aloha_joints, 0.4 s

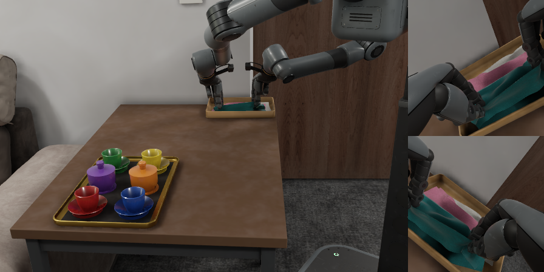R joints 14 24 -58 99 -13 -91 114, 488 -97 50, 12 11 -99, 65 -76 0, 0, tips 16 40 124, 24 52 125, 6 49 125, -14 43 57. L joints 62 31 -86 72 90 -27 -9, 597 -15 49, -13 -9 -99, -55 84 -1, 0, tips 17 -38 124, 24 -50 125, 6 -48 125, -14 -43 56. Torso joints 734. Base. Camera -338 1290 584, 57 -73 -38, -80 -60 -4
[1.075, 0.536, -1.508, 1.249, 1.569, -0.474, -0.155, 0.00, 0.017, -0.038, 0.124, 0.024, -0.050, 0.125, 0.006, -0.048, 0.125, -0.014, -0.043, 0.056, 0.244, 0.416, -1.006, 1.725, -0.230, -1.587, 1.982, 0.00, 0.016, 0.040, 0.124, 0.024, 0.052, 0.125, 0.006, 0.049, 0.125, -0.014, 0.043, 0.057, 0.734, 0.000, 0.000, 0.000]

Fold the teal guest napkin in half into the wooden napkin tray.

[1.065, 0.461, -1.471, 1.143, 1.628, -0.508, -0.263, 0.00, 0.020, -0.065, 0.113, 0.023, -0.035, 0.118, 0.006, -0.035, 0.118, -0.013, -0.042, 0.057, 0.240, 0.423, -0.993, 1.696, -0.226, -1.552, 1.993, 0.00, 0.020, 0.066, 0.113, 0.023, 0.036, 0.118, 0.006, 0.037, 0.118, -0.013, 0.043, 0.057, 0.734, 0.000, 0.000, 0.000]
